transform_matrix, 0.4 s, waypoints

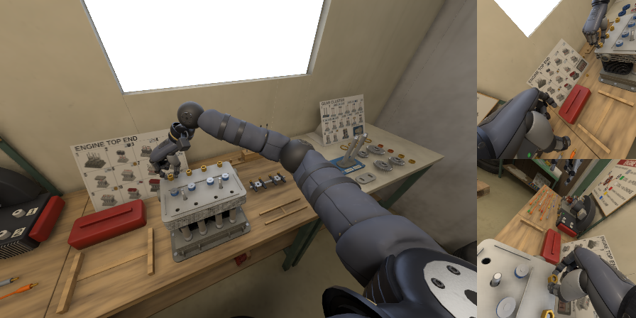R 565 27 253, 0 0 -100, 22 98 0, 6, tips 15 32 125, 16 61 126, 7 44 74, -10 40 66, -21 39 59. L 470 371 351, -1 0 -100, -91 42 1, 43, tips 15 -7 125, 15 -87 126, 6 -43 74, -10 -40 66, -22 -39 60. Base. Head -23 39. Camera 129 -34 627, 72 -31 -63, -39 -92 0
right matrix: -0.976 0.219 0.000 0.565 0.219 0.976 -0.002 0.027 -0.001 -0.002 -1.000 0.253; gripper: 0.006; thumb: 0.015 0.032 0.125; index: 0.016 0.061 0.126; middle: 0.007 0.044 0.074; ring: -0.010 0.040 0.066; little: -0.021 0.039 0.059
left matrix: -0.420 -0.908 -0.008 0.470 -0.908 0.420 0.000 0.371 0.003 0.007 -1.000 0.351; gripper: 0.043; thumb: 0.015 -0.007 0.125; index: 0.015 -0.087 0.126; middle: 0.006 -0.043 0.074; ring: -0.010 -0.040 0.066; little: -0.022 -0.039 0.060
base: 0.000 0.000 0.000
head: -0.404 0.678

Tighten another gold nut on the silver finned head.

right matrix: -0.976 0.219 0.000 0.566 0.219 0.976 -0.003 0.027 -0.001 -0.003 -1.000 0.252; gripper: 0.000; thumb: 0.021 0.076 0.100; index: 0.024 0.020 0.101; middle: 0.007 0.044 0.069; ring: -0.010 0.041 0.062; little: -0.020 0.040 0.055
left matrix: -0.419 -0.908 -0.008 0.470 -0.908 0.420 0.000 0.371 0.003 0.007 -1.000 0.351; gripper: 0.042; ring: -0.010 -0.039 0.065; little: -0.021 -0.039 0.060
base: 0.000 0.000 0.001
head: -0.401 0.679
